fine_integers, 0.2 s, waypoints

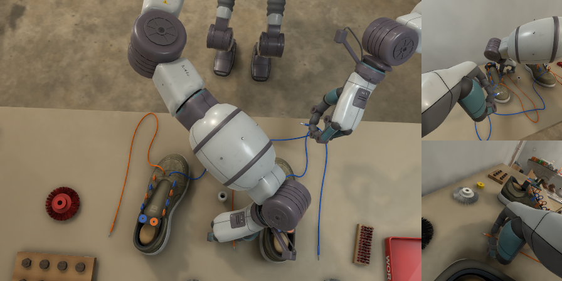R 951 44 1, 15 7 -99, 19 -98 -4, 3, tips 24 41 133, 27 75 136, 9 53 91. L 670 192 148, 17 -44 -88, -99 -9 -14, 0, tips 24 -48 133, 28 -66 136, 8 -56 79. Base. Camera 980 5 1023, -27 -6 -96, -16 99 -1
95056,4393,56,-30653,-2925,-2463,326,2446,4059,13346,2655,7506,13575,860,5344,9111,66969,19172,14815,20784,-19568,6512,0,2401,-4752,13331,2772,-6600,13593,849,-5552,7864,0,0,0

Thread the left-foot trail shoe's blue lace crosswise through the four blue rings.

95058,4393,872,-30652,-2926,-2463,342,2419,4019,13342,2650,7508,13567,858,5363,9160,66966,19171,14818,20784,-19568,6513,0,2500,-5164,13121,2854,-6140,13366,848,-5555,7856,2,0,1
